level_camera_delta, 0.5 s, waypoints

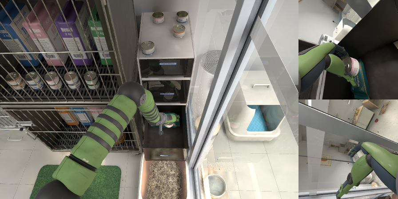R 145 462 -92, 39 -10 92, 88 34 -33, 118, tips 15 -28 141, 23 110 144, 6 110 144. L 58 1135 639, -11 92 37, -96 0 -26, 70, tips 14 3 146, 23 -83 144, 6 -81 145. Camera 1681, -5 81 59, 100 6 0

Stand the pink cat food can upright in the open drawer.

R500500500500500500500 L497628500500501500486t501483502i499521496m500510497
